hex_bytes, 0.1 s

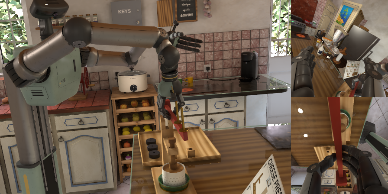R 74 364 1102, 0 98 22, -99 3 -13, 8, tips 0 -14 145, 23 12 146, 0 12 146, -23 12 147. L 196 111 1376, 70 7 -71, -62 -44 -65, 126, tips 0 76 145, 23 -74 147, 0 -74 147, -23 -74 147. Base. Camera 675, -2 26 97, 100 7 0

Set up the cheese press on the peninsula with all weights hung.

81481681E7E87EC814FFF800800800800800800800800800800800800800800800800800800000800800800800800800800800800800800800800800800
